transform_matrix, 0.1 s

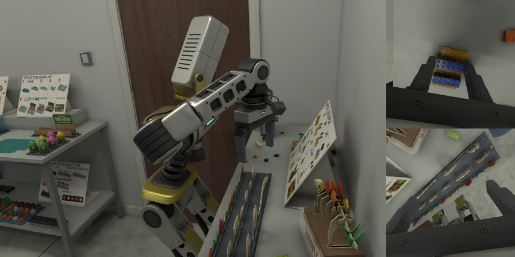R 340 -260 298, 0 0 -100, -41 -91 0, 110. L 217 534 25, 0 0 -100, 99 12 0, 47. Base. Camera 514 -1011 651, -40 85 -34, 92 39 -10
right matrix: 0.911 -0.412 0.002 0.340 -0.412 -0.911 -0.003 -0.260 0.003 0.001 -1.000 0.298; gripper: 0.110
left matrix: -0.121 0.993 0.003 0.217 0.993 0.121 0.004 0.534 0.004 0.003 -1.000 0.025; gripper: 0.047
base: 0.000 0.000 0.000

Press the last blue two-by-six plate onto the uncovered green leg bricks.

right matrix: 0.911 -0.412 0.002 0.340 -0.412 -0.911 -0.003 -0.260 0.003 0.002 -1.000 0.298
left matrix: -0.122 0.993 0.003 0.217 0.993 0.122 0.004 0.534 0.004 0.004 -1.000 0.024; gripper: 0.062
